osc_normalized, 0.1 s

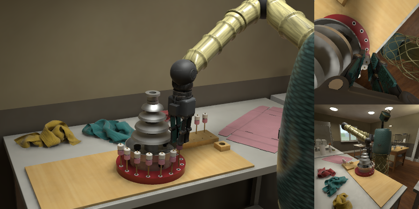R 563 -90 158, 0 1 -100, -99 14 1, 18. Base. Camera -52 1019 715, 51 -80 -33, -84 -55 3

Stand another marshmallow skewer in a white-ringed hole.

[0.002, 0.003, -0.022, 0.000, 0.000, 0.000, 0.73, 0.000, 0.000, 0.000]
